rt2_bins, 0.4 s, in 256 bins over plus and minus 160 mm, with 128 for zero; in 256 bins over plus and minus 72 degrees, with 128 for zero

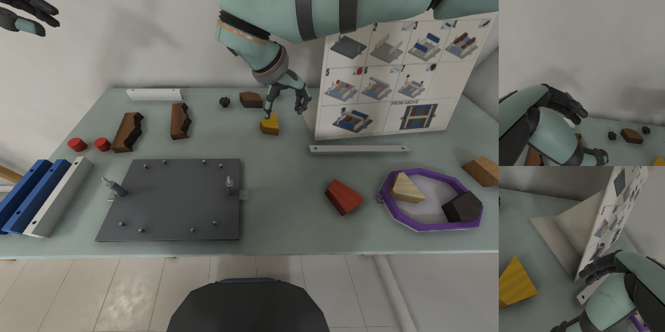R 544 -91 109, 0 0 -100, 30 -95 0, 68, tips 13 -1 104, 18 80 105, 3 80 105. L 471 244 301, 28 -77 -58, -94 -34 0, 45, tips 13 -10 104, 17 -68 105, 3 -69 105. Base. Camera 207 -1 367, 57 -2 -82, -2 -100 1

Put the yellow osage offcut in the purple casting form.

0 150 135 121 128 128 128 38 128 128 128 128 128 128 128 128 128 128 128 128 128 128 128 112 128 128 128 128 128 128 128 128 128 128 128 128
